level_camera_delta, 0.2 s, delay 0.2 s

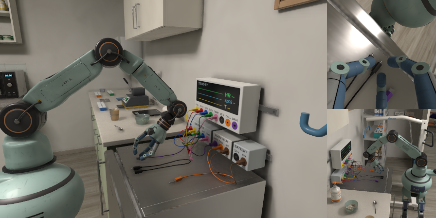R -100 400 800, -62 76 -19, -52 -22 82, 26, tips 0 -21 146, 18 10 146, -19 11 146. Base. Camera 483, 0 24 97, 100 0 0

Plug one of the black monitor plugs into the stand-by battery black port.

R491539503510485516500t500499500i500500500m500500500
